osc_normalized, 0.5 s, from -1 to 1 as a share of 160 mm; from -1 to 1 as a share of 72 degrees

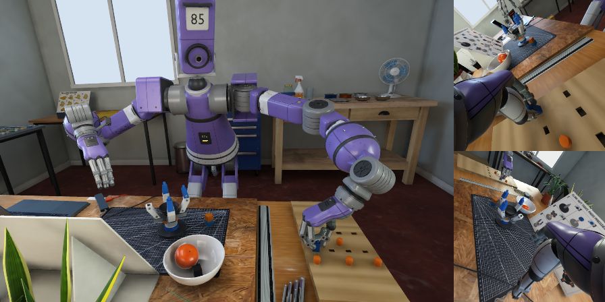R 416 -258 171, 0 -1 -100, 70 71 -1, 96, tips 15 -12 123, 21 106 124, 4 106 125, -13 107 122. L 542 381 47, 0 1 -100, -2 100 1, 10, tips 15 -33 124, 25 -57 127, 6 -57 126, -10 -40 63. Base. Camera 1081 223 479, -94 -11 -32, -11 99 -4

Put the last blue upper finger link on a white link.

[0.000, 0.000, 0.000, 0.000, 0.000, 0.000, -1.00, 0.000, 0.000, 0.000, 0.000, 0.000, 0.000, 0.000, 0.000, 0.000, 0.000, 0.000, 0.000, -0.003, -0.066, 0.171, 0.000, 0.002, 0.040, 1.00, 0.000, 0.000, 0.000, -0.003, 0.002, -0.006, 0.001, 0.009, -0.003, 0.000, -0.001, -0.025, 0.000, 0.000, 0.000]
